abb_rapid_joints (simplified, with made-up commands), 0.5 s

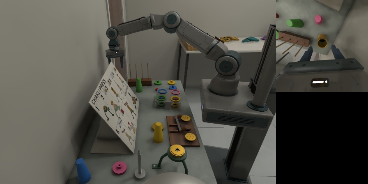R joints 21 56 38 56 -32 76 -115, 725 -47 167, 0 0 -100, 80 60 0, 66. Torso joints 524. Base. Camera 291 984 607, 24 -83 -50, -97 -25 -4
MoveAbsJ [20.6,56.3,38.3,56.2,-32.0,76.4,-115.2], v10, fine, tool0;
g_MoveTo 65.8;
Set_torso [524.2];
Set_base [0.0,0.0,0.0];

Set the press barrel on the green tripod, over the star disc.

MoveAbsJ [21.3,59.6,38.8,57.7,-35.0,72.6,-114.3], v100, fine, tool0;
Set_base [-0.1,0.0,0.0];
